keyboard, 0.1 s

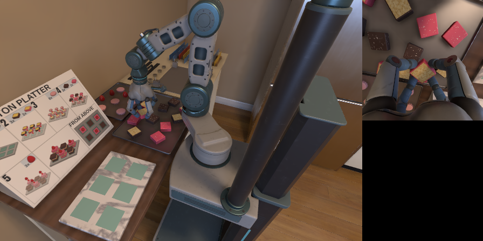R -146 566 702, 0 100 1, -79 1 -61, 43, tips 0 -31 157, 32 0 157, 0 32 157, -31 0 157. Base. Camera 645, 3 66 75, 100 -5 0

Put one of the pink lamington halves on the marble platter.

> a7 s23 q3 x15
